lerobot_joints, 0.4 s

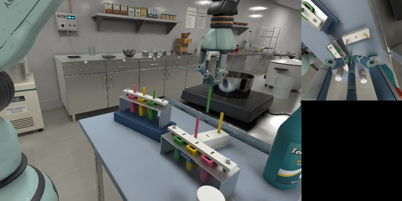R joints 38 25 74 5 73 44, 439 -338 255, 1 -1 -100, 12 -99 1, 1, tips 0 -9 146, 7 4 146, -7 4 146. Torso joints 272. Base. Camera -105 -438 380, 80 47 -36, 52 -85 4
{"j1.pos": 38.3, "j2.pos": 25.5, "j3.pos": 74.2, "j4.pos": 5.0, "j5.pos": 73.4, "j6.pos": 43.9, "grip.pos": 1, "thumb_x.pos": 0.0, "thumb_y.pos": -9.2, "thumb_z.pos": 146.1, "index_x.pos": 7.4, "index_y.pos": 4.1, "index_z.pos": 146.1, "middle_x.pos": -6.8, "middle_y.pos": 3.7, "middle_z.pos": 146.2, "t1.pos": 272.4, "forward.pos": 0.0, "left.pos": 0.0, "turn_left.pos": 0.0}

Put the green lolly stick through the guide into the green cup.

{"j1.pos": 40.8, "j2.pos": 15.0, "j3.pos": 87.7, "j4.pos": 5.3, "j5.pos": 71.0, "j6.pos": 76.6, "grip.pos": 0, "thumb_x.pos": 0.0, "thumb_y.pos": -4.7, "thumb_z.pos": 144.0, "index_x.pos": 1.1, "index_y.pos": 0.4, "index_z.pos": 142.6, "middle_x.pos": -0.6, "middle_y.pos": 0.3, "middle_z.pos": 142.6, "t1.pos": 272.3, "forward.pos": 0.0, "left.pos": 0.0, "turn_left.pos": 0.0}
